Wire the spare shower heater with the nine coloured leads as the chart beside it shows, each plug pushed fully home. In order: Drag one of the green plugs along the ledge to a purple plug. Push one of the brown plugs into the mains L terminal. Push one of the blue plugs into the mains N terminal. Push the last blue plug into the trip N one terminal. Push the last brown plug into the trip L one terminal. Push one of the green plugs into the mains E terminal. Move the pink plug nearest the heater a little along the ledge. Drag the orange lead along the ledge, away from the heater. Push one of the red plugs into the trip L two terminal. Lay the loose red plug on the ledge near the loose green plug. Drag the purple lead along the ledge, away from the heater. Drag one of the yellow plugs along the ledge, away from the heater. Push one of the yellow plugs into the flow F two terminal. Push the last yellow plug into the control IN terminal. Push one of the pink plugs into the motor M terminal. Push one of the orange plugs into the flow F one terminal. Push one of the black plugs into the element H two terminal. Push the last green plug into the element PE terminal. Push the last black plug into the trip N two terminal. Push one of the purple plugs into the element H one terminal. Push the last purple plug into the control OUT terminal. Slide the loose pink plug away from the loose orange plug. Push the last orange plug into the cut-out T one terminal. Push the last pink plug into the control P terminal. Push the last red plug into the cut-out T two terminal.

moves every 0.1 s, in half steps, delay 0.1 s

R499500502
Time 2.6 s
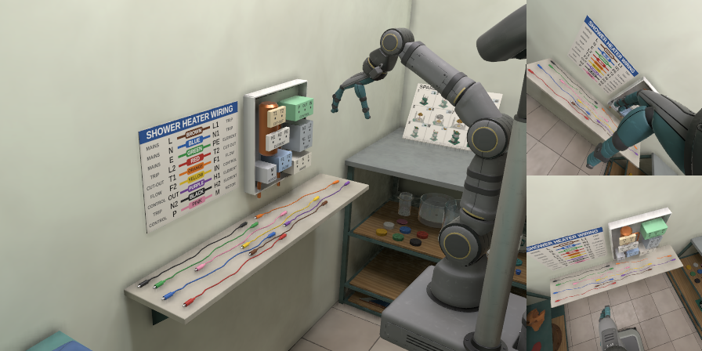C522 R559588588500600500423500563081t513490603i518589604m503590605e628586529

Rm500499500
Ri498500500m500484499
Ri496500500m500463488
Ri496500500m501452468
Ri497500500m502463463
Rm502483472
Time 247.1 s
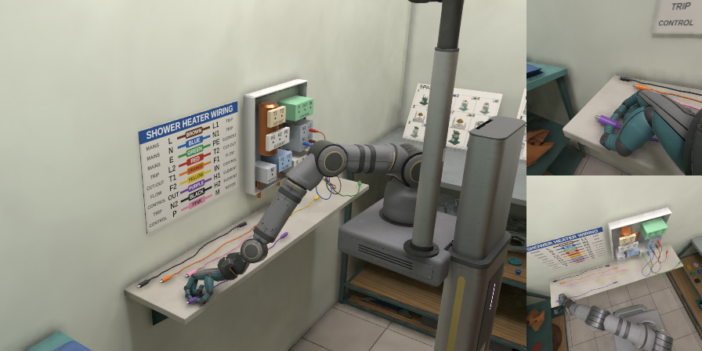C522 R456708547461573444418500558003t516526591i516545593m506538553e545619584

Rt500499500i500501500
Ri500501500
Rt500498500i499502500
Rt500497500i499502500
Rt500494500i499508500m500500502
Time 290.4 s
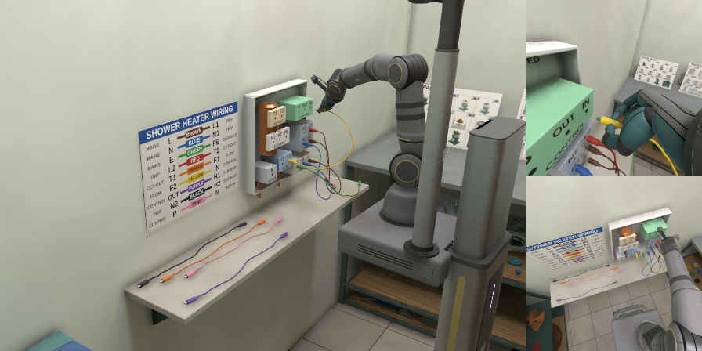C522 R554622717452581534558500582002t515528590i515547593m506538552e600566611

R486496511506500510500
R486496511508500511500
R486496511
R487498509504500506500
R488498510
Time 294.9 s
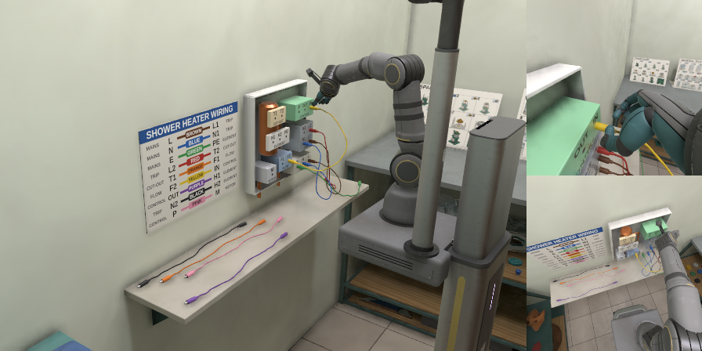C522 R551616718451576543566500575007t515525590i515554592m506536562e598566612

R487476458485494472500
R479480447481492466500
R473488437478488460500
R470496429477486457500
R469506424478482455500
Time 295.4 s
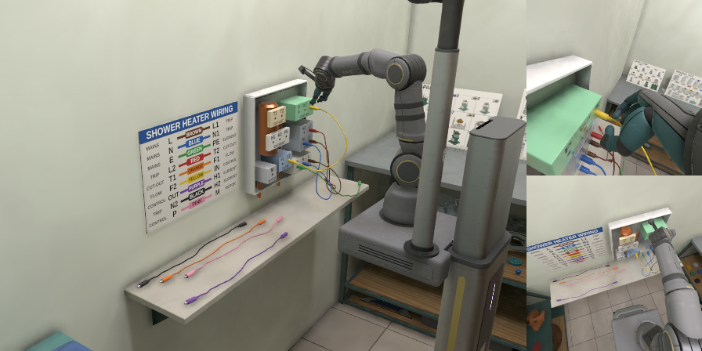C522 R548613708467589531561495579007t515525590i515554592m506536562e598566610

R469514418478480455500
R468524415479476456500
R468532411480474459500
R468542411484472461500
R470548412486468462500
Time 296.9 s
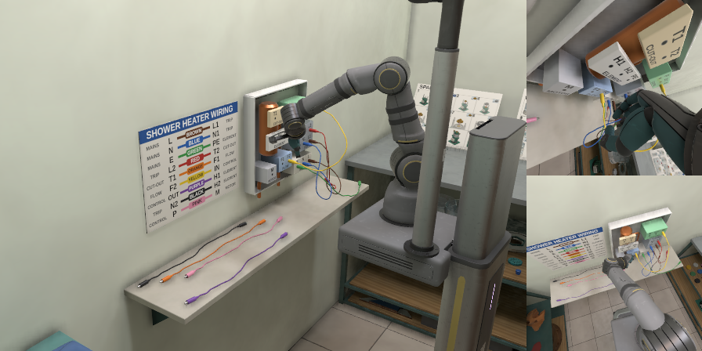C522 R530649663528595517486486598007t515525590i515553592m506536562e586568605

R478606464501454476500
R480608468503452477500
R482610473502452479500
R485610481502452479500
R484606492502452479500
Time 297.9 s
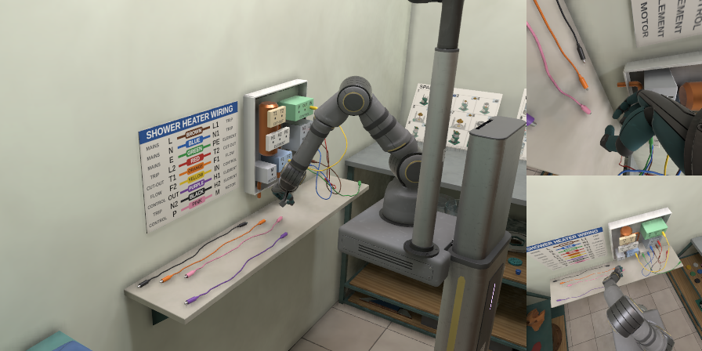C522 R521688661536583543428496569007t515525590i515553592m506536562e562583603

R480556553501468489500
R485550548501476494500
R492534534
hold
R498506508
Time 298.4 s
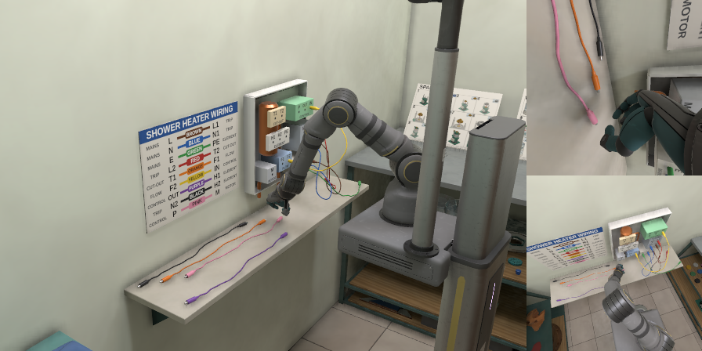C522 R518697669534581548418500557007t515525590i515553592m506536562e555590606

hold
hold
hold
R497516501500488500500t500497500i500503500
R494534499500478500500
R492546498500472500500
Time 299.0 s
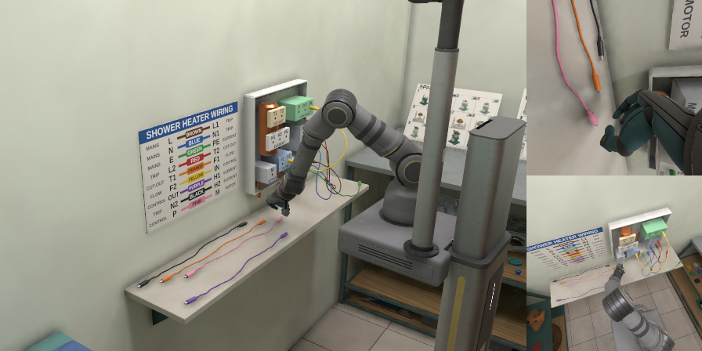C522 R518699669532581549416500555009t515524590i515555592m506536562e554592607

R494548499500474500500
R497542501
R502534505
R502526505
hold
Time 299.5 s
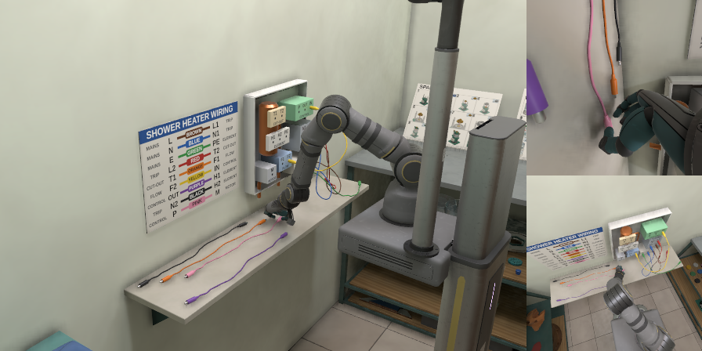C522 R517707670526581553410500543011t515522590i515556592m506536562e551597611

R501508503
hold
hold
Rt500502500i500498500
Rt500505500i500496500
hold
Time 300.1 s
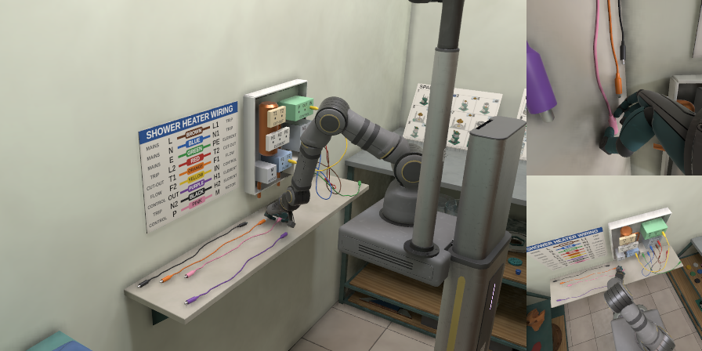C522 R517708670525581553410499543010t514524590i514555591m506536562e551597611

R502504501i501496501
Ri501496501
Ri501496501
Rt500501500i500495500
Rt500502500i500495500
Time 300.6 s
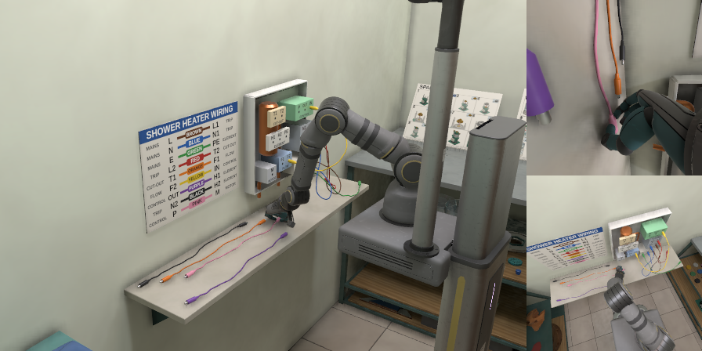C522 R517708670525581554410499543004t514527590i515551592m506536562e551597611

Ri500495500
Rt501500500i500499500
Rt501505497i501495497m500500498
Rt502509495i502491495m500500497
Rt501510494i502489494
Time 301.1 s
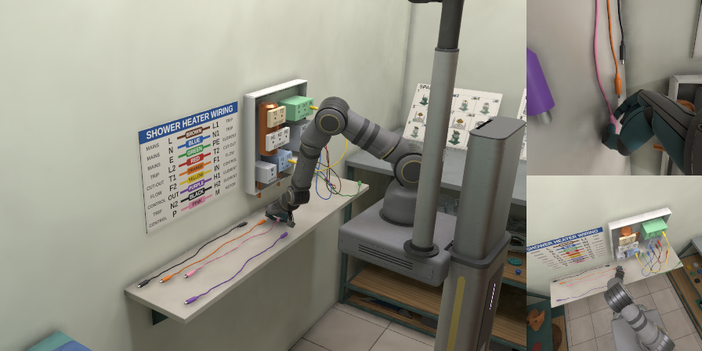C522 R517708670525581553410499543002t515529589i515550591m506536561e551597611

Rt501510495m500500497
Ri502489495m500500497
hold
Rm500500497
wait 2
Rm500500498
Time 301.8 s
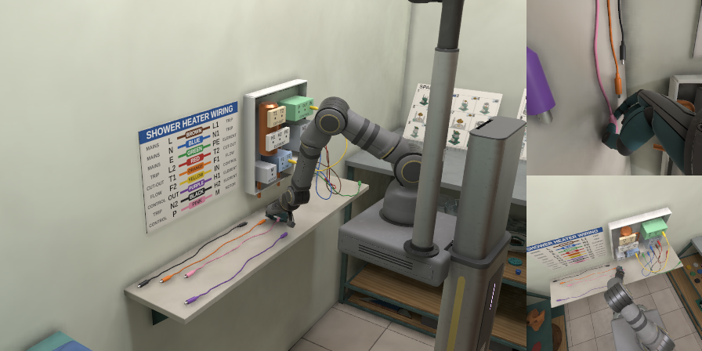C522 R517708670525581553410499543002t514529590i515549591m506536555e551597611

R503502499
R503490499498498499500
R503474499500496500500m500501499
R504454496501486503500
R506438492503476504500t501507497i501492496m500501499
R508430488504466506500t501504498i501495498
R507428486504458509500
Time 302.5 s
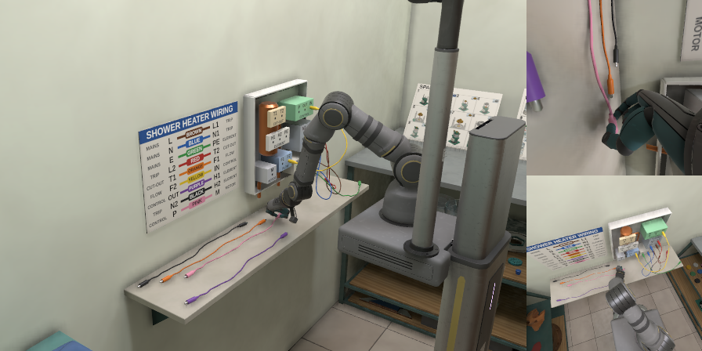C522 R517701669520581556407498536002t515529590i515549591m506537553e557589612

R507428486504452509500
R506430487503448508500t500506497i501494497
R504432491501446507500t500508497i501493496
R503434495501446507500t501509496i502492495
R503440499502446505500t501510495i502491494
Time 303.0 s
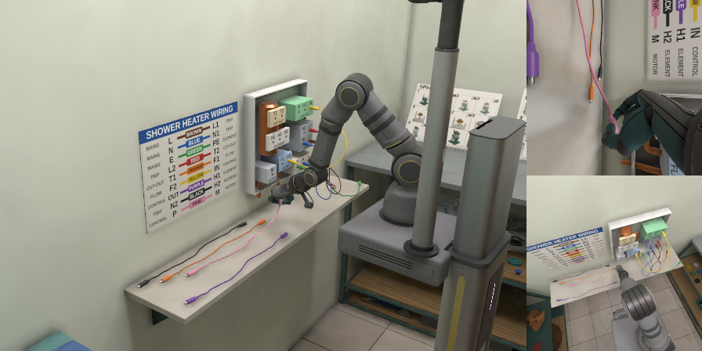C522 R517687667496580560400492503002t515529590i515549591m506538553e570578618

R504444502501446503500t501511495i502489494
R503450504502446501500
R504454506500446500500t501512494i502488494
R503458508501446498500
R504462509500446496500
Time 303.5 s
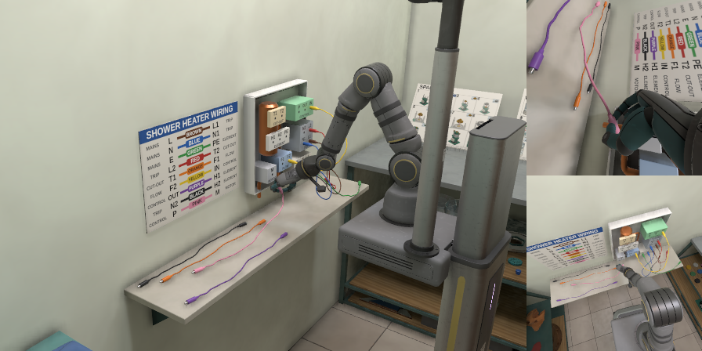C522 R517677666473579556406491468001t514529590i515548592m506538553e582573622

R504466509499446493500
R506470505498446490500
R510472503495448487500
R514476498495450484500
R517478497495454482500
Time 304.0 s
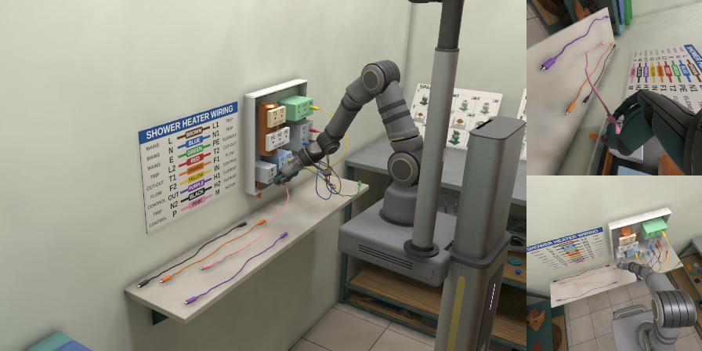C522 R517670667459581542423494436001t514529590i515548592m506538553e585573625

R517484497495458482500
R507490504496466485500t502510495i502491494
R498498508497474487500t502509496i502492495
R494500508497484492500t501505498i501495497
hold
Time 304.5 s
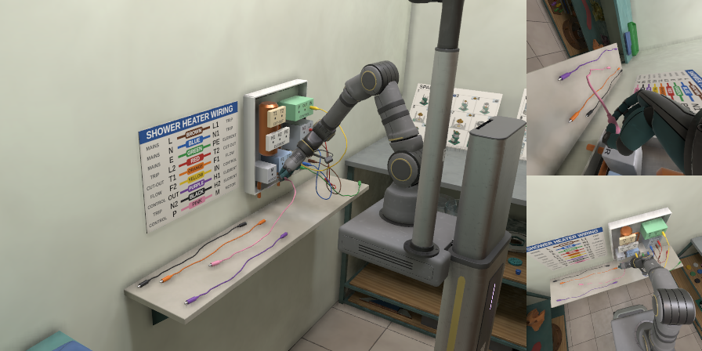C522 R519668666459586530440500420001t514529590i516548591m506538553e583574627

hold
hold
hold
hold
R496498504
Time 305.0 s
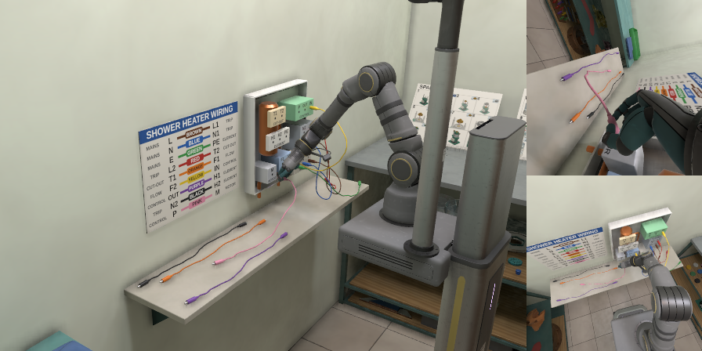C522 R518668667459587529442500418002t514529590i515548592m506538553e583575627

R492498507
R488496510
R488496510
R488496510
R488498510
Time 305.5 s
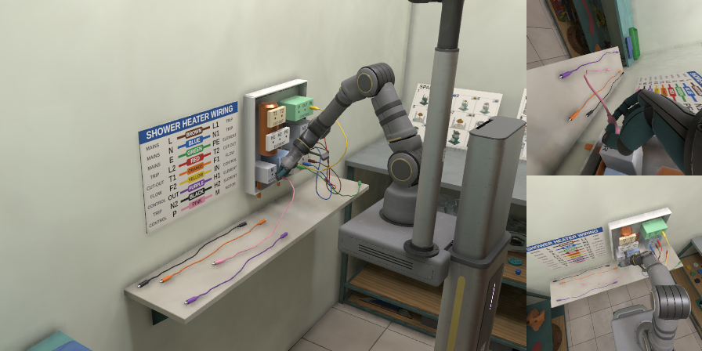C522 R516668668459587529442500418002t514529590i515548592m506538553e582575628

R488498510
R489500508
R489498508
R489498508
R492496507
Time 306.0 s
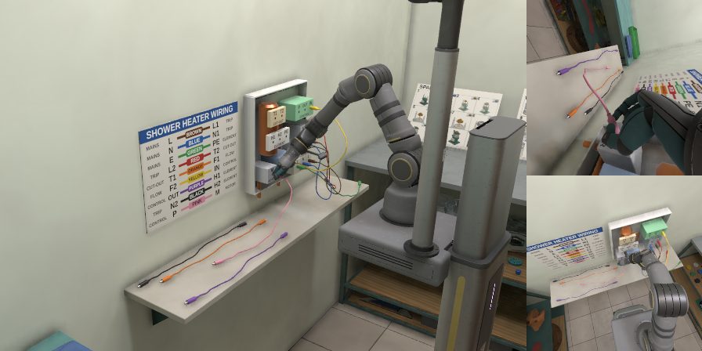C522 R514667670459587529443500418002t515529590i515549592m506538553e581576629

R495498506t501507497i501494497
Rt500508496i501492496
Rt500509495
Rt500510495i502490495
Rt500512494i502489494
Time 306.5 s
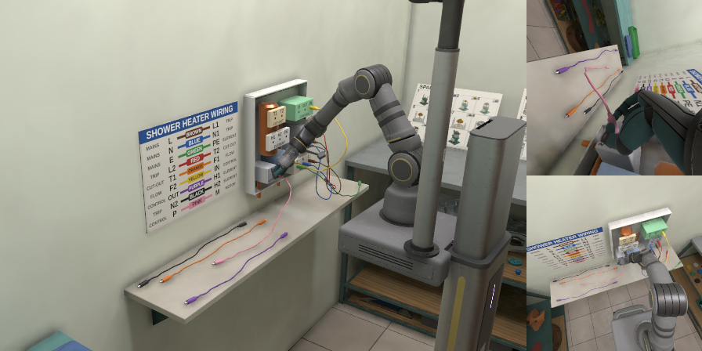C522 R514667670459587529443500418002t515529590i515549592m506538553e581577629

R497500505t501514493i503487492
R495500506500492500500t501518490i503484489
R492500507500484500500i503483488
R490500511500480500500t502519489
R490500511500480500500
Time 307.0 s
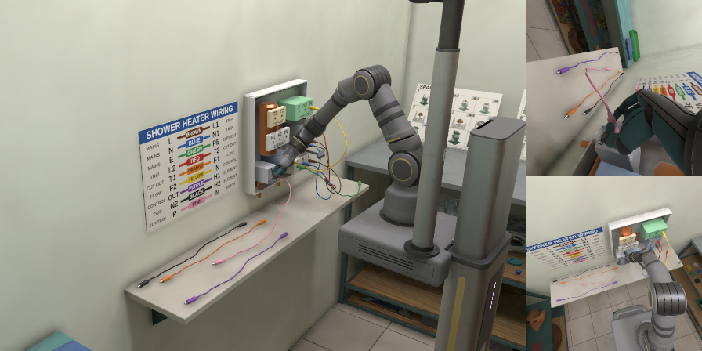C522 R514667670457587526448500415001t516529590i516548591m506538553e579578631

R489500513500482500500
R489500513500486500500
hold
hold
Rt498517489
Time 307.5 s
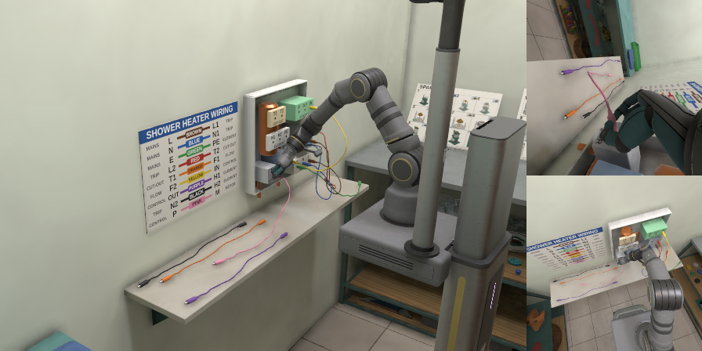C522 R513667670455587522456499410000t519530590i515548591m506538553e578580633

R493500510
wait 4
R492500512t497517489
R488500514
hold
R486498515
Rt499517489
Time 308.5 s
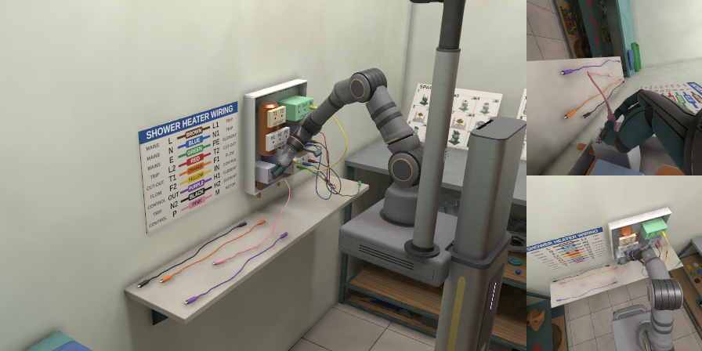C522 R513667670455587521456499410000t519531590i515548591m506538553e577580633

hold
R493500510
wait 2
Rt499516490i504483490
R497500505t499508496i502491496
R499500502500500500500t500499500i500499500
R500500500i500501500
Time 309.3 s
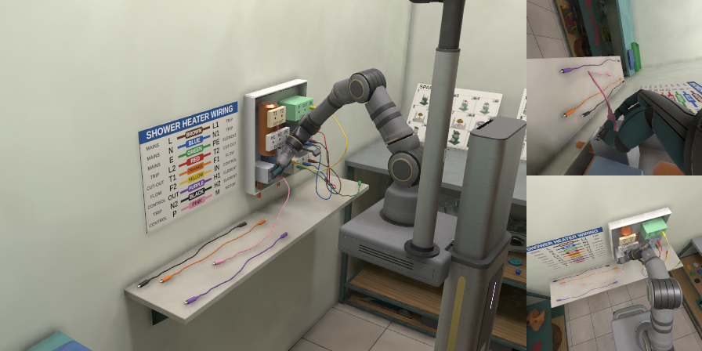C522 R512667671455587522456500410000t520530590i516548591m506538553e577580633

Rt499498500i499502500
R503494499t499498500i499502500
R508484497t500498500i500503500
R512472495t500498500i500502500
R514466494t500499500i500502500m500500501
